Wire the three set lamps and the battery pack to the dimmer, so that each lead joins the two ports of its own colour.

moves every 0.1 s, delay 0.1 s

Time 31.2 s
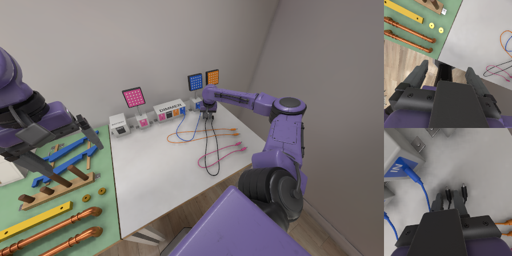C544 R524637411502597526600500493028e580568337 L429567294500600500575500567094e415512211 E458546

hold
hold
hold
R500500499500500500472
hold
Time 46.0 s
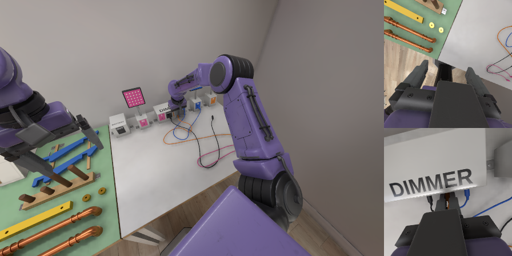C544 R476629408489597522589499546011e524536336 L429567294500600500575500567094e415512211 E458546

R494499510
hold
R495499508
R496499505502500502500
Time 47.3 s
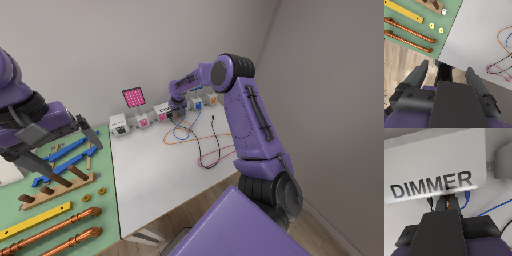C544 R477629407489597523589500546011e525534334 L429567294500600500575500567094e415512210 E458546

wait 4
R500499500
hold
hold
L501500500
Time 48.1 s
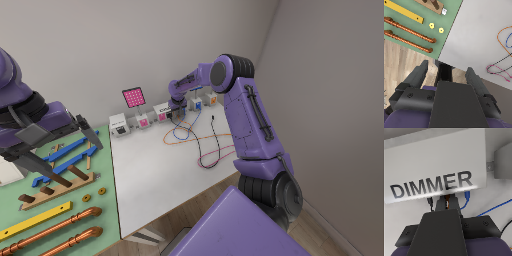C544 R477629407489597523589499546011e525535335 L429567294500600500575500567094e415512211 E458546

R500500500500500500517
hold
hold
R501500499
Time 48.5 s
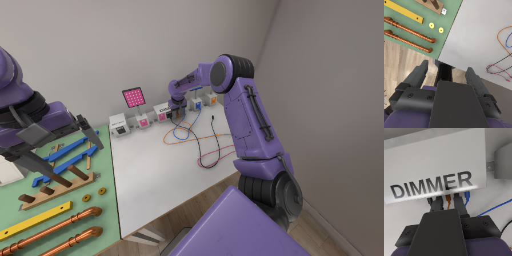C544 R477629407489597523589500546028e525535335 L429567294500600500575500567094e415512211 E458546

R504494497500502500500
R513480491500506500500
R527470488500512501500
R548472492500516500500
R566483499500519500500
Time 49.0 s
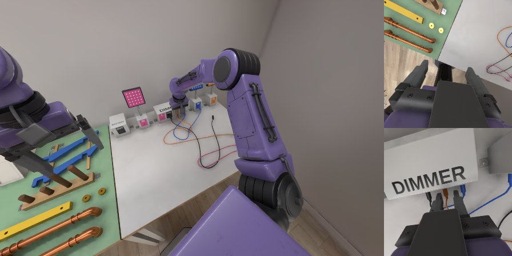C544 R481624405490597524591500541028e527529331 L429567294500600500575500567094e415512211 E458546

R577494507500521500500
R580499512500521500500 L500500501
R581501513500521500500
R577504512500521499500
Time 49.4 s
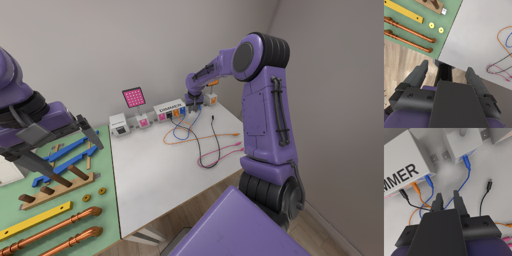C544 R508620407496596526599500515028e540522327 L429567294500600500575500567094e415512211 E458546

R569514509500520499500
R555522508500517499500
R537527506500513500500
R521524503500509500500
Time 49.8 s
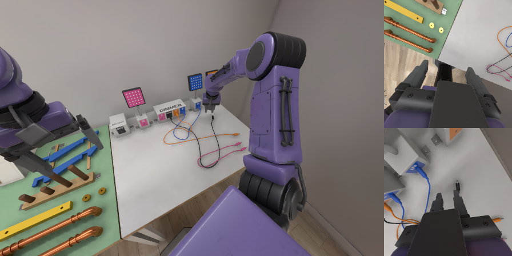C544 R529624410501597526600500495028e544523328 L429567294500600500575500567094e415512211 E458546

R509515501
hold
hold
hold
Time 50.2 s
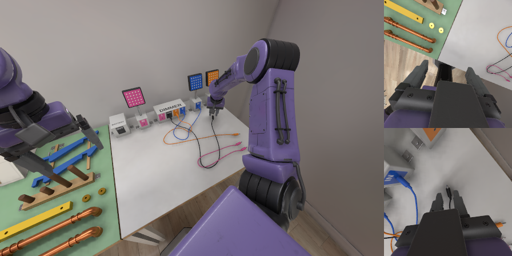C544 R534630410503597526599500487028e544526330 L429567294500600500575500567094e415512211 E458546

hold
hold
hold
R500511499500496499500e506506505
R500520499500492499500e509511509
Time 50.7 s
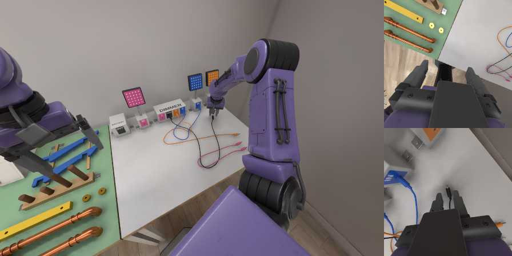C544 R534630410503597526599500487028e544526330 L429567294500600500575500567094e415512211 E458546

R500524500499492500500e508513510
R500518501e503509507
Re500505504
R500503499
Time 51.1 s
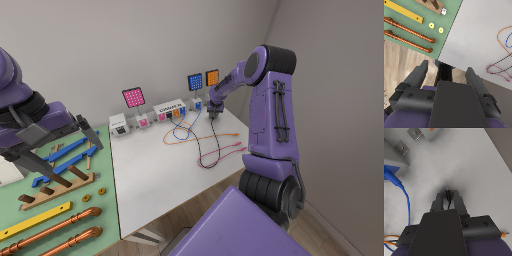C544 R534637410501597525600500495028e546530333 L429567294500600500575500567094e415512210 E458546

hold
hold
hold
hold
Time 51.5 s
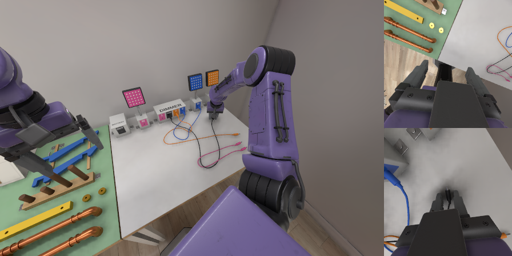C544 R534638410501597525600500495028e546530333 L429567294500600500575500567094e415512211 E458546

hold
R500500500501500500472
hold
R500500500
hold
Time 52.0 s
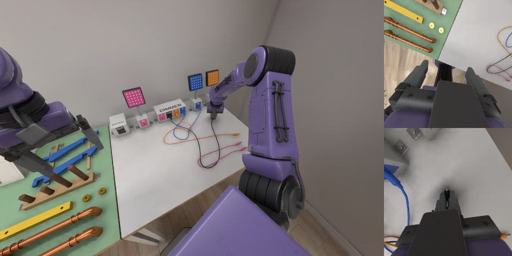C544 R534638410501597526600500495011e546530333 L429567294500600500575500567094e415512211 E458546

R499490499500499500500
R497472499500497502500
R485459494500495504500
R465459486500493506500
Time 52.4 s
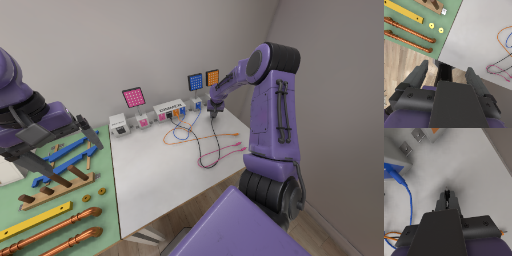C544 R533631410499596526600502497011e548526330 L429567294500600500575500567094e415512211 E458546

R444471477499493506500
R431485473499492506500
R426495471499492506500e482492493
R425500470499491507500
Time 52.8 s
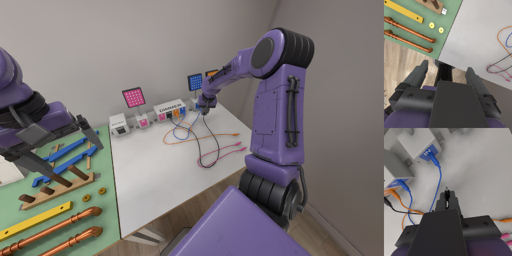C544 R515623403491596526600508505011e546521326 L429567294500600500575500567094e415512211 E458546

R425501470499491508500
R425500470499492508500
R424500470499492507500
R424500469498492507500
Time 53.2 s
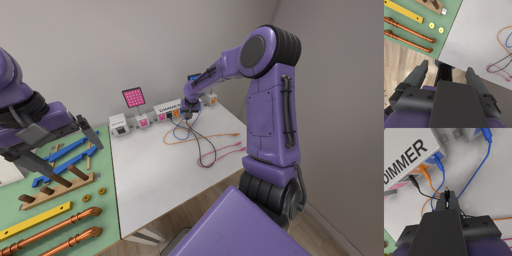C544 R489623393481595523598516515011e538520324 L429567294500600500575500567094e415512211 E458546

R424500470498492507500
R425500470498492508500
R425500471498492507500
R425500470498491507500
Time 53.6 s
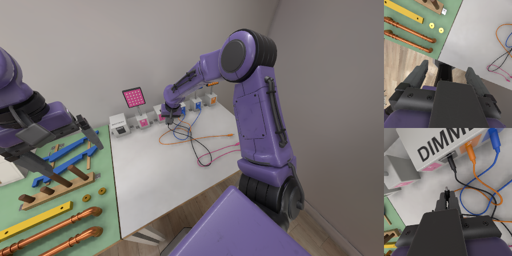C544 R463623383471594519594524524011e528521324 L429567294500600500575500567094e415512211 E458546

R424499470498491507500
R424500470498492507500
R424499471498492507500
R424500471498492507500
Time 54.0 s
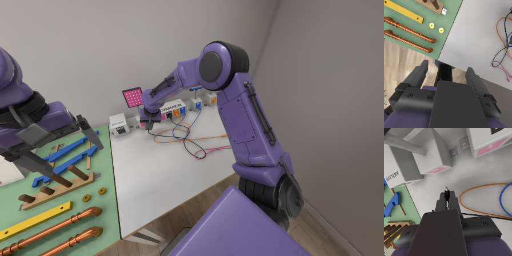C544 R434623371462592513589532533011e513528324 L429567294500600500575500567094e415512211 E458546

R427502474498492507500
R432506480497493507500
R445511490498494506500
R461515501498495505500
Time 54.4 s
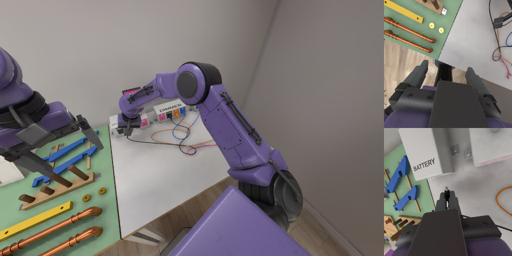C544 R412625364456589507584539539011e503535324 L429567294500600500575500567094e415512211 E458546

R479514507
R491509507
R498503504
hold
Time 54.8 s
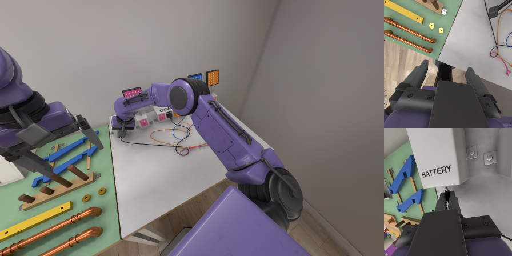C544 R404629365452588504581542542011e497545326 L429567294500600500575500567094e415512211 E458546

hold
hold
hold
hold
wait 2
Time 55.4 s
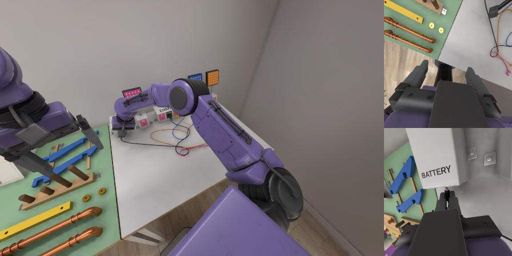C544 R404629365452588504581542542011e497545326 L429567294500600500575500567094e415512211 E458546

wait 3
R502500500
R504501501
R504501503
R502501504
R499501505
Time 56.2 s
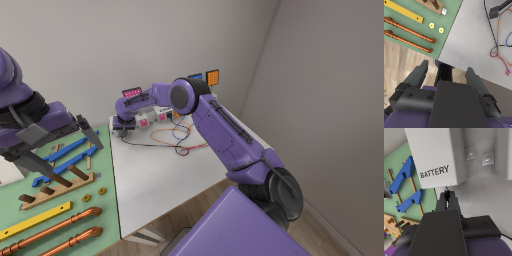C544 R405629366452588504581542542011e498545327 L429567294500600500575500567094e415512211 E458546

R498500506
R497500506
R497499506
R496500506500500501500
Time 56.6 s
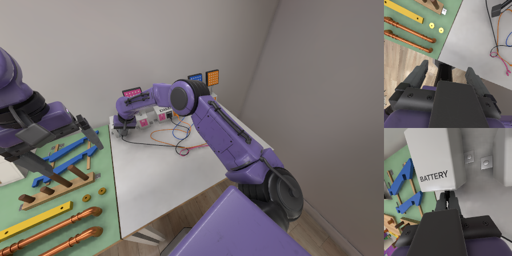C544 R405629368452588504581542542011e497547328 L429567294500600500575500567094e415512211 E458546

R496500508
R495500509
R494500510
R494500511
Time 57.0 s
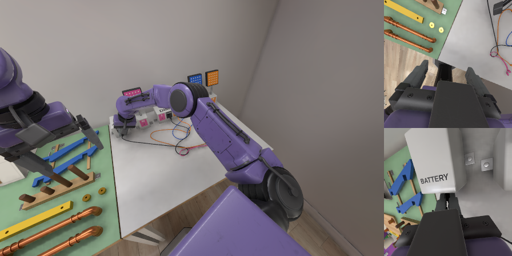C544 R404629369452588503580542542011e496550329 L429567294500600500575500567094e415512211 E458546

R493500513
R493500512
R495500509
R496500506
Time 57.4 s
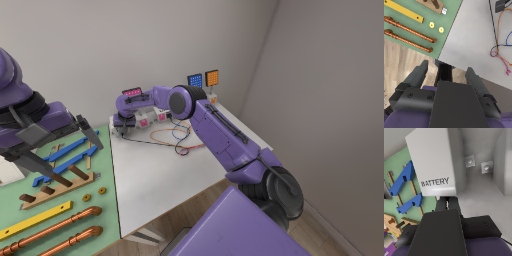C544 R403629370453588502580542542011e496551329 L429567294500600500575500567094e414512212 E458546

R498500504
R499500502
R500500500
R501500499
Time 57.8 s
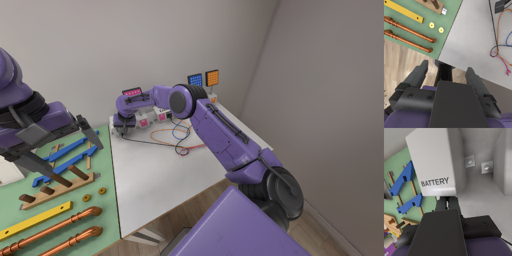C544 R404629370452588503580542542011e497549328 L429567294500600500575500567094e415512211 E458546

hold
hold
hold
R500500499500500500517
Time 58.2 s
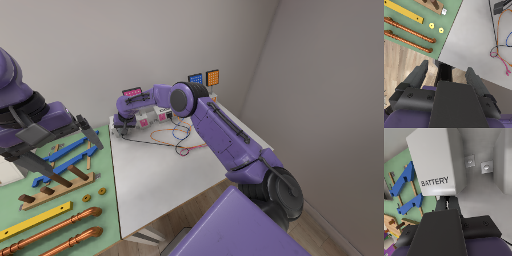C544 R404629369452587504580543542011e497548328 L429567294500600500575500567094e415512211 E458546

hold
hold
hold
R506495497500502499500e506491500
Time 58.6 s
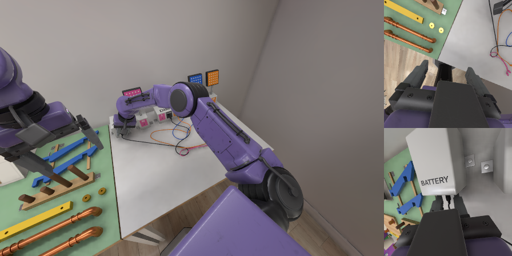C544 R404629369451587504580543542028e497548328 L429567294500600500575500567094e415512211 E458546

R519485493501506498500
R537477488501512497500
R555476486502520495500
R569481487502526494500
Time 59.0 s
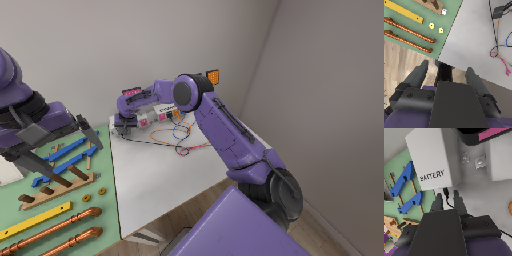C544 R411624366454588509584541535028e503535323 L429567294500600500575500567094e415512211 E458546

R575487490502529492500
R578492493501531492500
R578495494500531491500
R579497495499531492500
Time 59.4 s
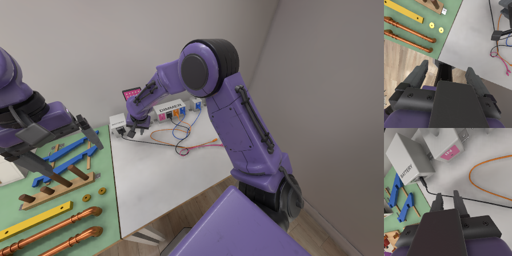C544 R436620363467591524594533505028e508517307 L429567294500600500575500567094e415512211 E458546

R579498496499531491500
R579500497498531492500
R578502498498531491500
R578503499497531492500
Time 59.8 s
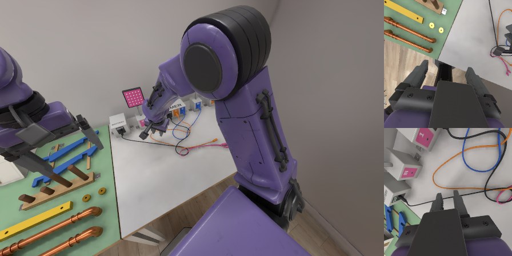C544 R460619361483593531593525475028e509512296 L429567294500600500575500567094e415512211 E458546

R579504499496531492500
R579504500495531493500
R579506501495530493500
R579507502495530493500
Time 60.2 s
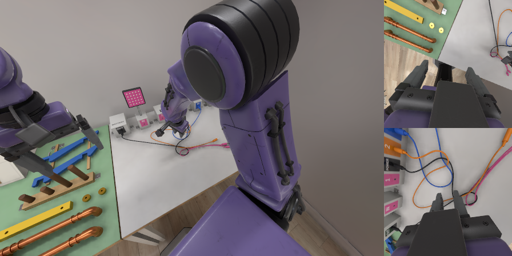C544 R487620361502595530580516442028e510510289 L429567294500600500575500567094e415512211 E458546

R579509502494531494500
R576510503494530495500e504503521
R572512504494528495500
R561513505495524496500
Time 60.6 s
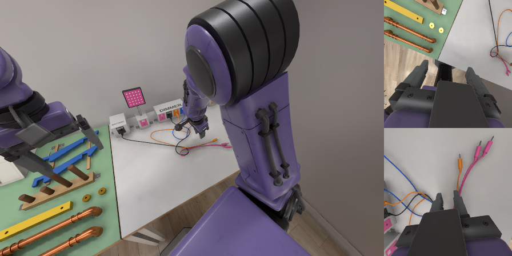C544 R517624361518597518551506414028e512510295 L429567294500600500575500567094e415512211 E458546

R547514506496519497500
R530511505497512498500
R515507503498506498500
hold
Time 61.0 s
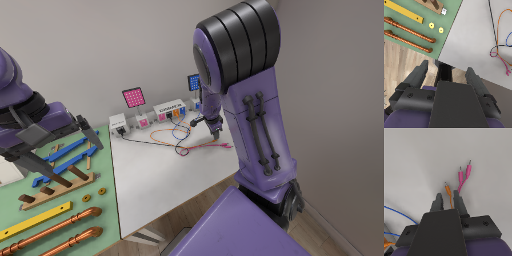C544 R532628362524597508532500405028e513513302 L429567294500600500575500567094e415512211 E458546

hold
hold
hold
hold
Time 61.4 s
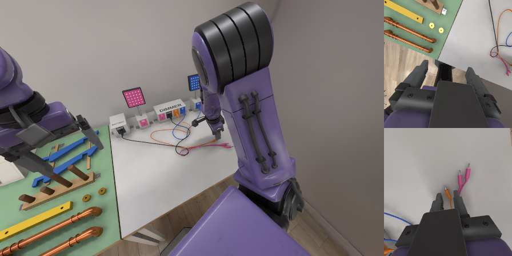C544 R533628363525597508531500405028e512513303 L429567294500600500575500567094e415512211 E458546

hold
R500509502500489501493
R499518504500479501500
R499522503500478501500
R499519502501485500500
